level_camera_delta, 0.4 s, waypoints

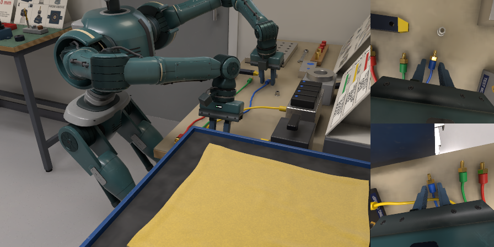R 72 532 847, -10 97 -23, -92 0 40, 25. L 292 532 1275, 14 97 22, 84 0 -54, 31. Base. Camera 547, -2 48 88, 100 4 0

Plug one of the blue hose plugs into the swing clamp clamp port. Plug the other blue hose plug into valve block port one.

R500501500500500500477 L500501500500500499470 B500500500
